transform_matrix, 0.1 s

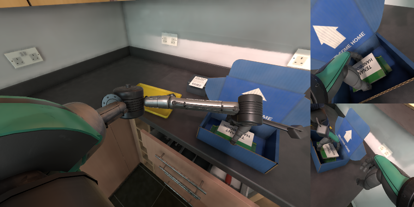R 506 -230 177, 20 16 -97, 78 57 25, 30, tips 15 25 124, 21 69 125, 4 70 126, -13 70 121, -28 72 110. L 511 5 44, -1 1 -100, -100 0 1, 85, tips 15 2 124, 24 -97 125, 6 -98 125, -10 -43 56, -22 -42 51. Base. Head 38 37. Camera 98 55 458, 58 50 -65, 62 -78 -4
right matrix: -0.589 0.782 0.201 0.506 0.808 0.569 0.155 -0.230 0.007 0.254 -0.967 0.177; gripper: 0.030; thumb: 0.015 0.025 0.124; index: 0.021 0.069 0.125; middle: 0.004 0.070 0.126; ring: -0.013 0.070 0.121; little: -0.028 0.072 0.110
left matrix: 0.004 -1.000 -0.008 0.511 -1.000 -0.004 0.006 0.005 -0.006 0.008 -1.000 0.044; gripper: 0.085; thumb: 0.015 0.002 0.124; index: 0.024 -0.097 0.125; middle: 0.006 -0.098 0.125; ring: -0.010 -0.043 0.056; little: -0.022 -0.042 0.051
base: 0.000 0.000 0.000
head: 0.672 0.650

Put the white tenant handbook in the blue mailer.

right matrix: -0.589 0.782 0.201 0.506 0.808 0.568 0.156 -0.231 0.007 0.255 -0.967 0.177
left matrix: -0.003 -1.000 -0.004 0.511 -1.000 0.003 0.001 0.005 -0.001 0.004 -1.000 0.033; gripper: 0.070; thumb: 0.015 -0.012 0.126; index: 0.024 -0.090 0.127; middle: 0.006 -0.090 0.125
